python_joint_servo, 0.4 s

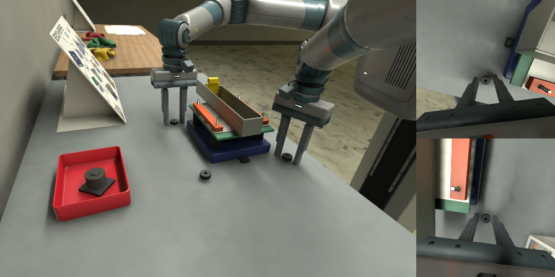R joints 92 24 -103 79 -86 79 -50, 700 -139 815, 0 0 -100, 97 24 0, 41. L joints 105 23 -117 133 85 -65 146, 408 79 815, 0 0 -100, 61 -79 0, 44. Torso joints 613. Base. Camera 736 568 1175, -18 -84 -51, -98 17 7
right.servo_j([1.614, 0.425, -1.792, 1.375, -1.494, 1.374, -0.870])
right.gripper.move(0.041)
left.servo_j([1.831, 0.401, -2.044, 2.327, 1.489, -1.140, 2.547])
left.gripper.move(0.044)
torso.move(0.613)
base.move(0.000, 0.000, 0.000)

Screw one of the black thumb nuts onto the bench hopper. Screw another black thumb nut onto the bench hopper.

right.servo_j([1.613, 0.424, -1.792, 1.373, -1.493, 1.375, -0.871])
right.gripper.move(0.014)
left.servo_j([1.832, 0.402, -2.043, 2.326, 1.491, -1.140, 2.545])
left.gripper.move(0.014)
